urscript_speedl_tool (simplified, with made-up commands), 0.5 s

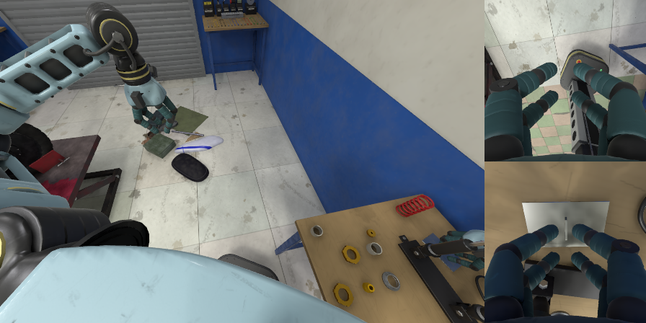R 691 609 70, 0 100 -1, 41 -1 -91, 14, tips 18 -15 131, 19 15 131, -19 15 131, -19 -15 131. L -232 319 358, 0 100 0, 100 0 4, 16, tips 18 16 131, 19 -16 131, -19 -16 131, -19 16 131. Base. Camera 1446, 0 81 58, 100 0 0

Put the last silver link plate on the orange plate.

right: speedl(in_tool([0.003, 0.004, 0.028, 0.01, 0.01, 0.00]), a=5)
right: rq_move(223)
right: set_thumb([0.000, 0.000, 0.000])
right: set_index([0.000, 0.000, 0.000])
right: set_middle([0.000, 0.000, 0.000])
right: set_ring([0.000, 0.000, 0.000])
left: speedl(in_tool([0.000, 0.000, 0.000, 0.00, 0.00, 0.00]), a=5)
left: rq_move(216)
left: set_thumb([0.000, 0.000, 0.000])
left: set_index([0.000, 0.000, 0.000])
left: set_middle([0.000, 0.000, 0.000])
left: set_ring([0.000, 0.000, 0.000])
set_base([0.000, 0.000, 0.000])
